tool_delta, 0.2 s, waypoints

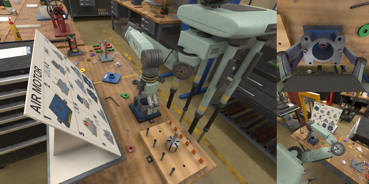R 69 491 503, 0 100 0, -44 0 90, 117. Base. Camera 524, 4 64 77, 100 -7 0

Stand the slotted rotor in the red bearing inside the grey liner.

R500500500500500500503 B500500500
